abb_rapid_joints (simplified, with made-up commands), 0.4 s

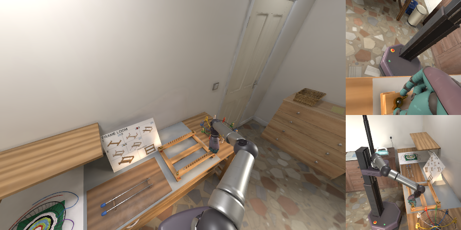R joints 49 86 57 47 120 -96 7, 541 -306 81, 17 -6 -98, -95 26 -18, 13, tips 14 27 125, 15 67 125, 6 44 74, -10 40 66, -22 39 59. Torso joints 850. Base. Camera 29 136 890, 78 -15 -60, -19 -98 0
MoveAbsJ [48.7,86.3,57.2,46.5,119.5,-96.0,7.2], v10, fine, tool0;
g_MoveTo 13.5;
Set_thumb [14.0,26.8,124.5];
Set_index [15.3,66.9,125.4];
Set_middle [6.3,43.8,74.2];
Set_ring [-9.7,40.4,66.2];
Set_little [-21.7,39.5,59.3];
Set_torso [849.9];
Set_base [0.0,0.0,0.0];

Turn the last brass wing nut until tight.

MoveAbsJ [51.1,88.3,60.0,42.2,128.4,-94.6,30.8], v50, fine, tool0;
g_MoveTo 12.2;
Set_thumb [17.3,28.2,124.0];
Set_index [14.9,66.6,125.5];
Set_middle [6.4,43.7,73.4];
Set_ring [-9.8,40.4,65.5];
Set_little [-21.4,39.5,58.5];
